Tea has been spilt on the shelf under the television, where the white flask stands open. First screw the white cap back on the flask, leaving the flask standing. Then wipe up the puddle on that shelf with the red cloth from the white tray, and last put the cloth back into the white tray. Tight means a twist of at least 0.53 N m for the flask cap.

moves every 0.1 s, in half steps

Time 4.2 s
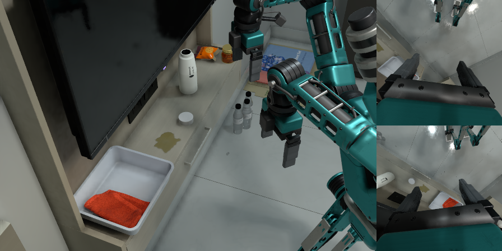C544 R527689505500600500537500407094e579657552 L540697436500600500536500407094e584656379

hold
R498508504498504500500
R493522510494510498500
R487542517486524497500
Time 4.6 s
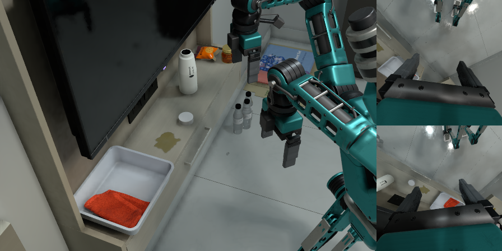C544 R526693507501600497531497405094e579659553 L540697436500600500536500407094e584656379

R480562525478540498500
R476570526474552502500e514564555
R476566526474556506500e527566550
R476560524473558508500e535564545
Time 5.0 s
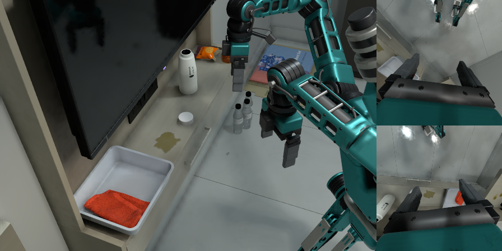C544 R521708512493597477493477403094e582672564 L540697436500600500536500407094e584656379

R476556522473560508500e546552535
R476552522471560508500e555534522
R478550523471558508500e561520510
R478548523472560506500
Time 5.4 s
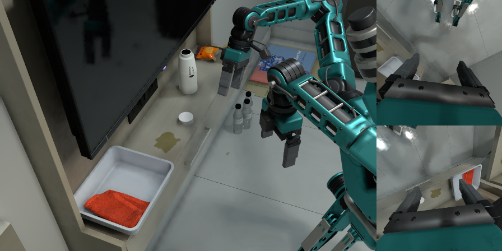C544 R515719517473589464454455423094e593681569 L540697436500600500536500407094e584656379

R478546523472560504500
R478546525474558504500
R478546527474560506500
R478546527476560506500
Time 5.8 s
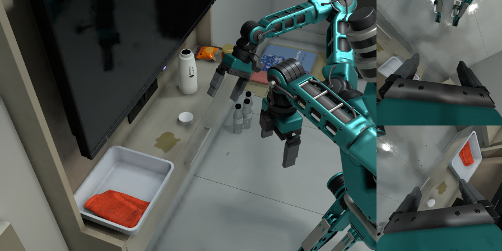C544 R510730522453580463429440463094e604681568 L540697436500600500536500407094e584656379

R478548529478560504500
R478550531480562503500e502440468
R478552535482564505500
R480546531486552505500
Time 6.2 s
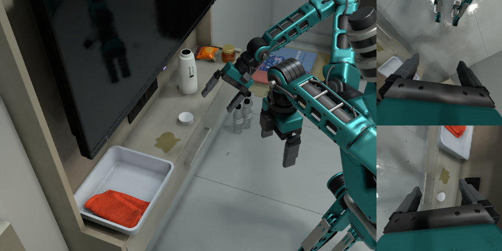C544 R506741529436574477424436507094e605668561 L540697436500600500536500407094e584656379

R487532517490534503500
R491522509492522503500
R491516507494520506500e443454450
R489518513494522506500e458480475
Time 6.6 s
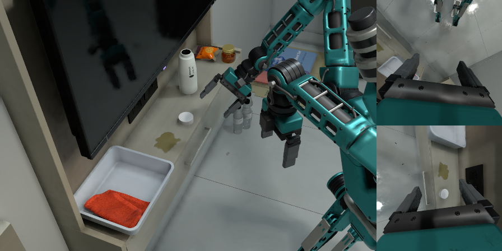C544 R504746531431570484428435525094e592653549 L540697436500600500536500407094e584656379

R489522521496526506500e457490485
R486532523487534509500e450504499
R482542525475544516500e440526520
R482544527466548522500
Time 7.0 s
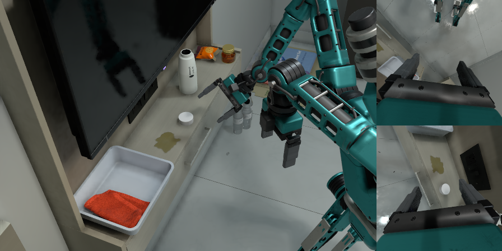C544 R500754537422562496445435553094e581655549 L540697436500600500536500407094e584656379

R484540527462548525500
R484534525460546529500
R484530523460544529500
R487528521460542531500
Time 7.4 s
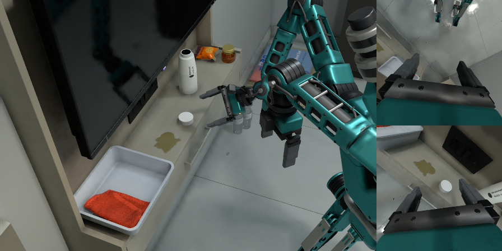C544 R497761542411545509483449584094e576672563 L540697436500600500536500407094e584656379

R489526519460540531500
R489526519462540533500
R491524521461540535500
R493522522464540534500
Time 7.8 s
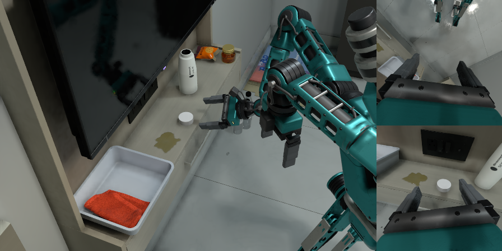C544 R495767547407527526521477595094e571692570 L540697436500600500536500407094e584656379

R493520520468538534500
R495516516474530528500
R497510510483520519500
R500504506491512509500
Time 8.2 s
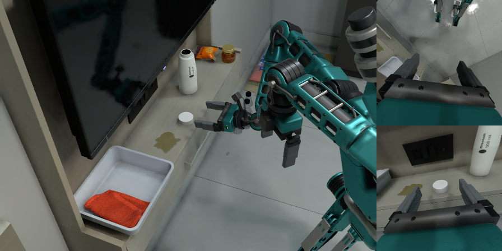C544 R494770550410516541542500591094e566706571 L540697436500600500536500407094e584656379

R500502502
hold
hold
R488502505502500500495
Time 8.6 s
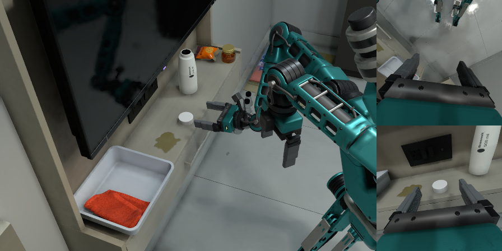C544 R493770550411515542543500590094e565707571 L540697436500600500536500407094e584656379

R473508510502500500481
R453514519
R438520526500498500486
R446526522
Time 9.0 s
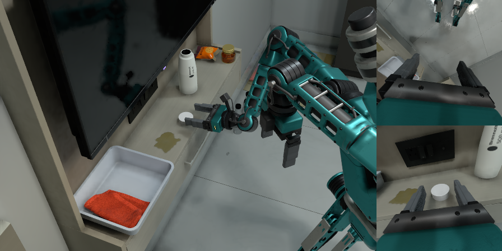C544 R482774555410515542542499591071e564711570 L540697436500600500536500407094e584656379

R461528517
R475522510
R485514507
R494506504
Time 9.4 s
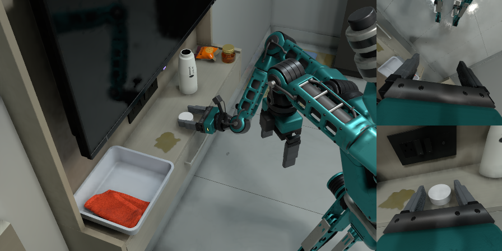C544 R477778557410515542542500591071e562715569 L540697436500600500536500407094e584656379

hold
hold
R500500500500500500471
hold
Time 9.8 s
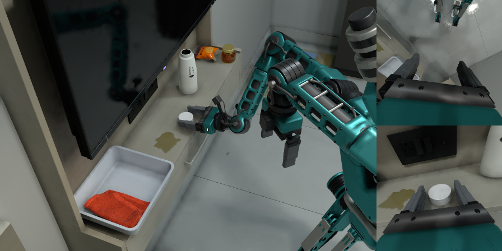C544 R477778557410515542542500591068e562716569 L540697436500600500536500407094e584656379

hold
hold
hold
hold
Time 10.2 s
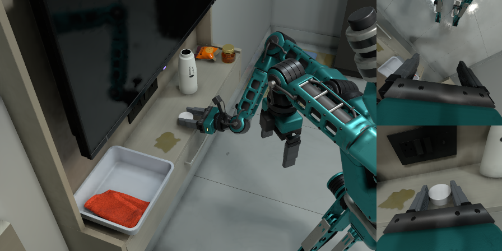C544 R477778557410515542542500591054e562716569 L540697436500600500536500407094e584656379

hold
hold
R506488502
R510470507498502498500
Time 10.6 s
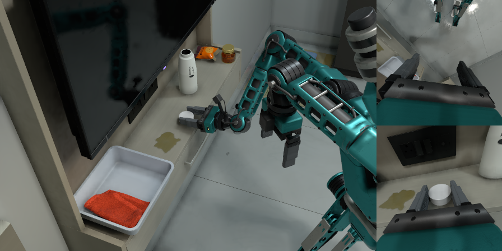C544 R478776557410515542542500591054e562714570 L540697436500600500536500407094e584656379

R517440511
R523418518500500500500
R526406524
R530406530500502502500
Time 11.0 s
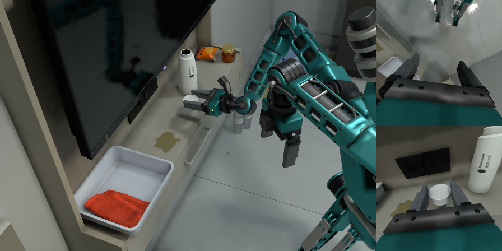C544 R483758562411516542543500590054e570698571 L540697436500600500536500407094e584656379

R535410541500504500500
R539416551500506500500
R542426563500510500500
R543434571500512500500
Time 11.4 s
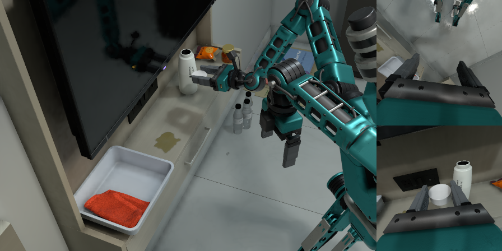C544 R492741574413516547548500588054e583678568 L540697436500600500536500407094e584656379

R543442571500512500500
R542448567500510502500
R530462552502508502500
R520478533502506500500
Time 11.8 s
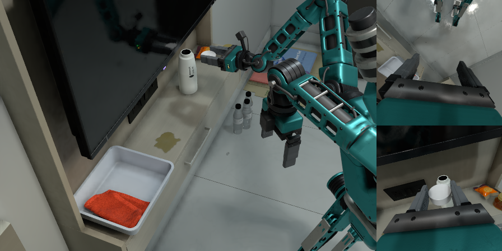C544 R500731587417515553554500584054e594668562 L540697436500600500536500407094e584656379

R509490517
hold
hold
hold
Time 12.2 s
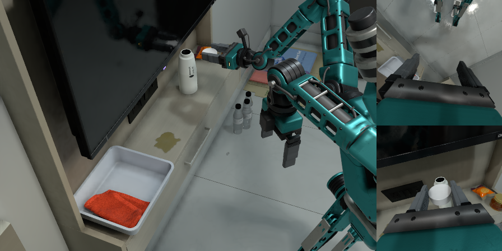C544 R501730588417515554554500584054e596666561 L540697436500600500536500407094e584656379

hold
R489500507502500504500
R475502516503500508500
R460504525507500513500
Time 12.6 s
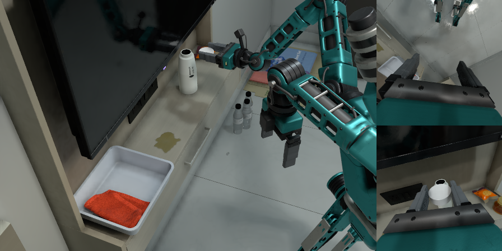C544 R497730591417511554554500584054e594669563 L540697436500600500536500407094e584656379

R450504533511500517500
R448506534513500519500
R450506531511500517500
R460506525507500511500
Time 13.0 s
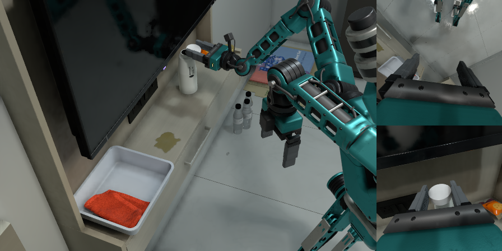C544 R486732598416496554554500584054e585681569 L540697436500600500536500407094e584656379

R469506520504500506500
R477504514
R481504513
R485502511498500496500
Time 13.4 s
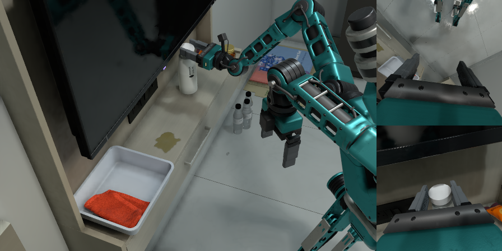C544 R481733601416494554554500584054e581685570 L540697436500600500536500407094e584656379

R489502507497500492500
R494504506491500485500
R494506504487500481500
R496506500487500481500
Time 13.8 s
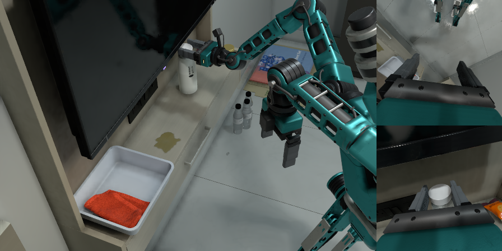C544 R479734602416507554554500584054e581683569 L540697436500600500536500407094e584656379

R500508500489500483500
R502508500493500489500
R500506498496500496500
R500504500498500498500
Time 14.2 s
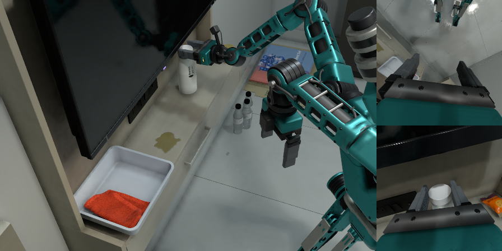C544 R479735602417516554554500584054e582680568 L540697436500600500536500407094e584656379

hold
hold
R500500500500500500526
hold
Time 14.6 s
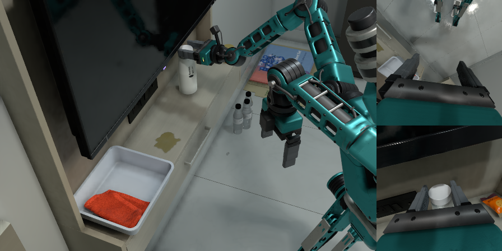C544 R479735602417515554554500584054e582680568 L540697436500600500536500407094e584656379

hold
hold
hold
hold
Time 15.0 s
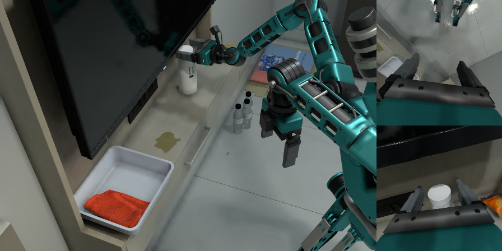C544 R479735602417516554554500584080e582680568 L540697436500600500536500407094e584656379

hold
hold
R500506500 L500500500500496500500
R500516500 L500500500500490500500
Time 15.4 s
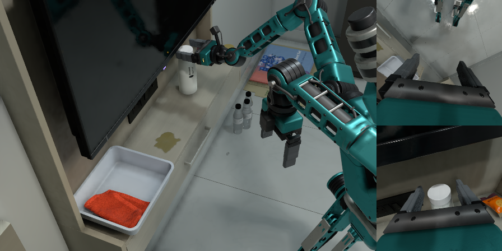C544 R479736602417516554554500584080e582680568 L540697436500600500538500408094e584656379

R498534500502500502503 L500500500500480500500
R498556500504500504500 L500500500500468500500
R498572502504500504504 L500500500500458500500
R498582502504500506500 L500500502500454500500
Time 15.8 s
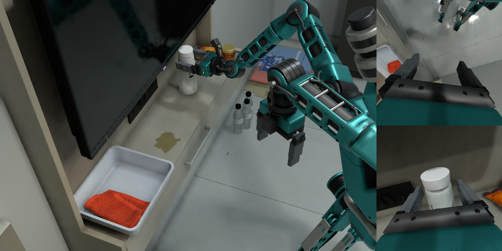C544 R479749602417512554554500584084e577688571 L540697436500600500561500421094e586654379

R498582502504500506500 L500500500500454500500e513486511
R498578502504500504500 L498500500500456500500
R500562502502500504500 L500500500500464500500
R500540500 L500500500500476500500
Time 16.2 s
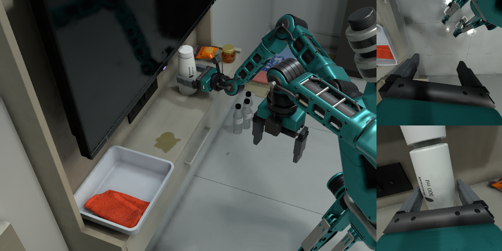C544 R478764603416508554554500584084e570701572 L540697436500600500582500443094e588652381

R500520500502502500503 L500500500500486500500
R500508500
R500502500500500500500
hold
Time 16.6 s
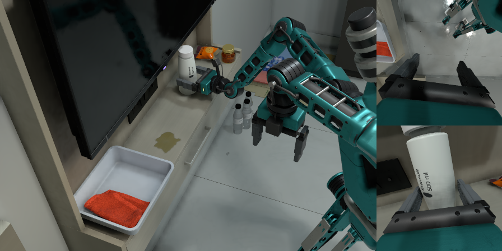C544 R478766602416507554554500584087e568703572 L540697436500600500584500446094e588652381

R500500500500500500468
R500500500
hold
hold
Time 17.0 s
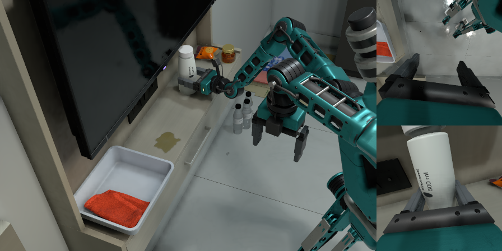C544 R478766602416507554554500584070e568703572 L540697436500600500584500446094e588652381

hold
hold
hold
hold
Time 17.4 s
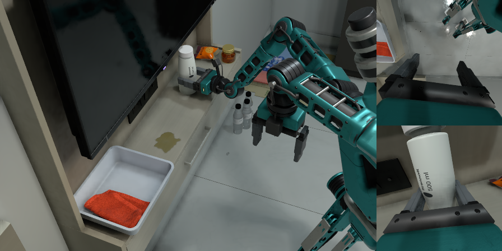C544 R478766602416507554554500584070e568703572 L540697436500600500584500446094e588652381

R508490495 L498502500500496500500
R519480485 L496504500500492500500
R531476460500496500500 L494506500500490500500
R539480431500492500500 L494506500500490500500
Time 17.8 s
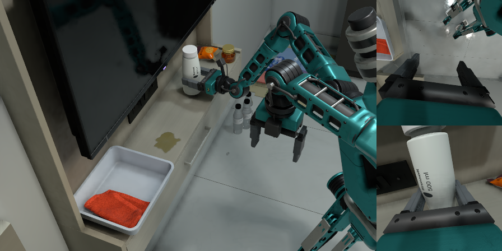C544 R483763596415508552553500585070e571698572 L538698436501600500587499451094e588652382

R544486415500490502500 L492508499500488500500
R542490407500488502500 L488508501500486500497
R537492402502488500500e510494501 L484512503500482500500
R529494398502488500500 L480516503500476502496
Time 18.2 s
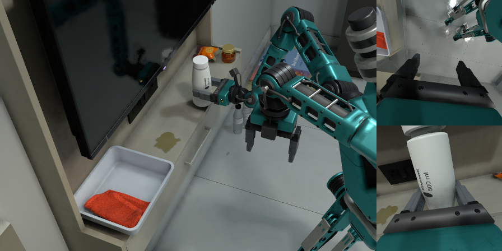C544 R493761575411508545546499589070e574694571 L535701436501600500593499463090e587653383

R517494395500486502500 L480516503500474502500
R507496392500486502500 L480516503500474500500e484512505
R497498392500486500500 L478518502500472500500e482514505
R489500391500486500500 L478518500500472500497
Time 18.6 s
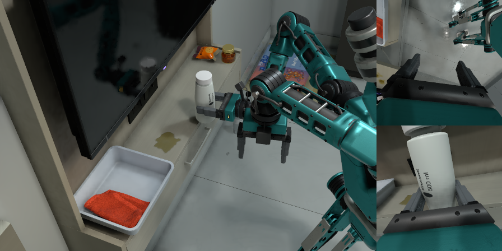C544 R494760552407507536536499593070e571698572 L531704437500600499599499483087e583655385

R487498391500486502500 L478518502500472500500
R489498393500486502500 L476520502500470500500
R491500393500486500500 L476520502502470500500
R493500393500488500500 L478518502500470502496
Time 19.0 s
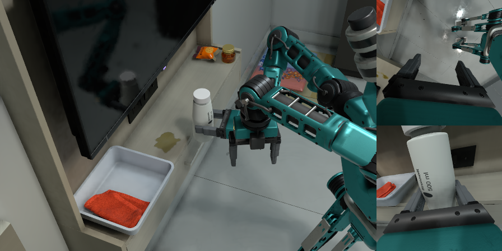C544 R492760528404507527527499596070e564711570 L525709437501600500600499506083e581657388

R495500393498490500500 L476518502500470502500
R499500394498490500500 L476520504500470500500
R503500394500490500500 L476518502500470500500
R507500394500492500500 L478518502500470500497
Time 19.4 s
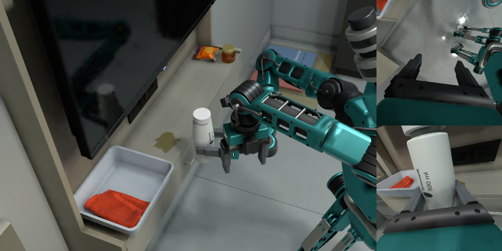C544 R492760504402508520520500598070e555729564 L520713438500600500596500529080e578660392

R511500395500494502500e452580437 L478518502500470500500e483520509
R513500395500494502500e453576427 L478518502500472500500e480524505
R517500395e457572419 L478518502500474500500e483522507
R521500397500496500500e470576412 L478516502500474502500e487516511
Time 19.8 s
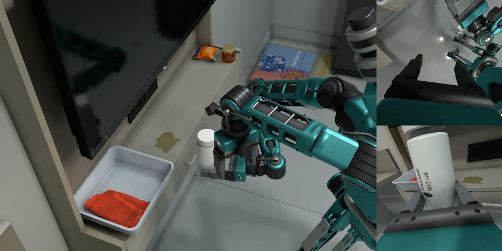C544 R495760481402507517517500599070e544746547 L515717439501600500587500549080e574664394

R523500397e492588407 L480516503500474502500e491514513
R525502399500498500500e513594403 L482516503500474500497e491514515
R527502398e527588398 L484514501500478500500e491512513
R527500400e537578394 L488510501500484500500e493508510
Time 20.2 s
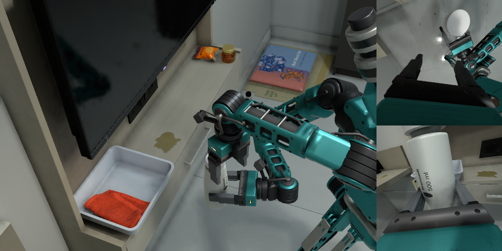C544 R501761458402507516516500599070e546766525 L511720439500600500577500564077e572667397

R527500402500498500500e549568397 L490508501500488500500
R524500409e555556406 L492506501500490500500
R519500433e547540429 L494506502500492500500
R511500459e535524456 L494506500500492500500
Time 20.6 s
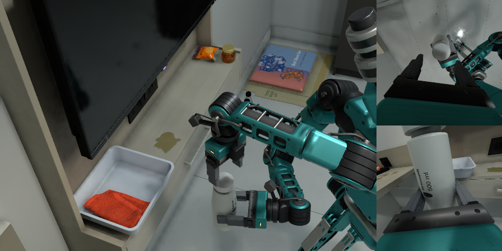C544 R505761442402507516516500599070e557778504 L509722439501600500572500570077e570669399

R505500480e519510481
Re506502496
hold
hold
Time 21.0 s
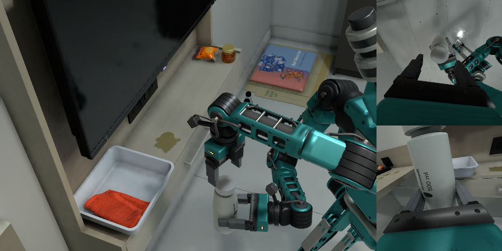C544 R505761440401507515515500599070e559780502 L509722439501600500571500571077e570669399

hold
L500506502502500502497
L500514502
L500526500500500500500
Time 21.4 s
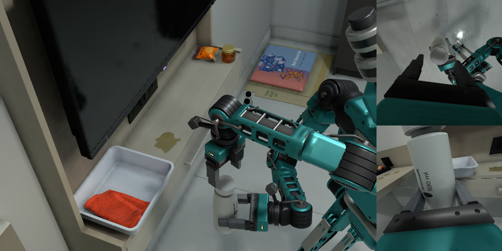C544 R505761440401507515515500599070e559780502 L509724439500600500571500571074e570669398

L500540500500500500494
L500546500500500500500e496508498
L500544500e498506502
L502530502e498504502
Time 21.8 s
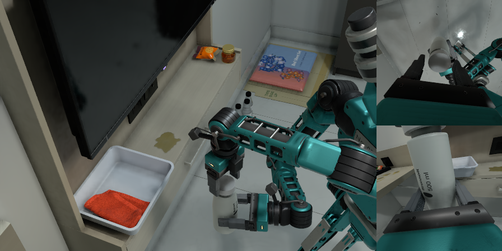C544 R505761440401507515515500599070e559780502 L509733440500600500571500571069e569671397

L500518500e498502500
L500508500
hold
hold
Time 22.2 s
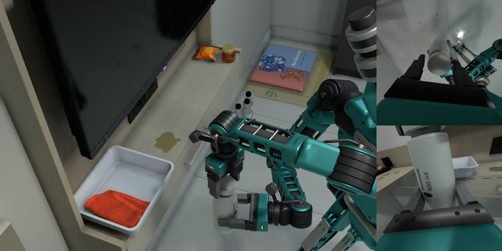C544 R505761440401507515515500599070e559780502 L509735440500600500571500571069e569672397

L500500500500500500476
hold
hold
hold
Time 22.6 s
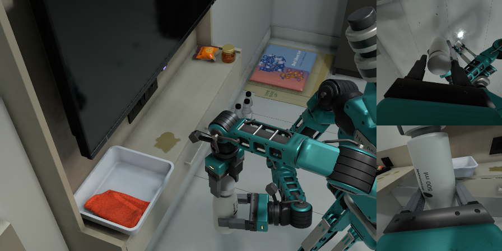C544 R505761440401507515515500599070e559780502 L509735440500600500571500571056e569672397

hold
hold
hold
hold
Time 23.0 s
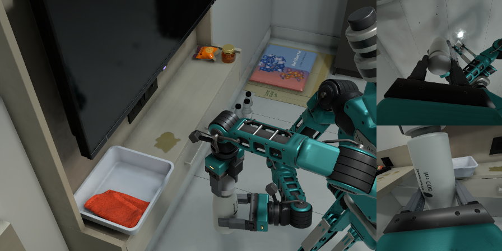C544 R505761440401507515515500599070e559780502 L509735440500600500571500571053e569672397

R500502500500496502500 L500500500500510500500
R500506500500492500500e515506515 L500500500500524500500e493512487
R500506498498486500500e524510524 L500498500500546500500
R500504498500480500500 L500496498500566500500
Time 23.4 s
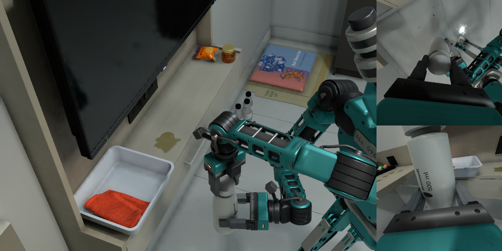C544 R505761440401507507508500600070e562781505 L509736440500600500587500550053e568674395

R500502498500474500500 L500494500500584500500
R500504496500470500500 L500496498500594500500
R500504496500470500500 L500496498498600500500e495512492
R502504498498470500500 L500496500498600500500
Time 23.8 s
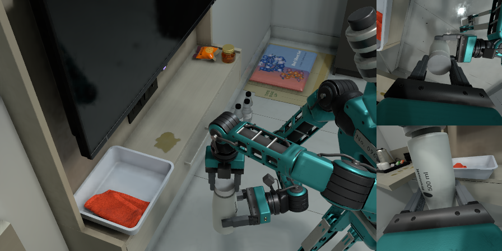C544 R505761439401506486486500599070e560778516 L509736440500600500598500480053e566677392

R502504498498470500500 L500496500498600500500
R502504498500470498500 L500496498500600500500e496510494
R502502496500470498500 L500496498500600502500
R502502498500470500500 L500496500498600502500
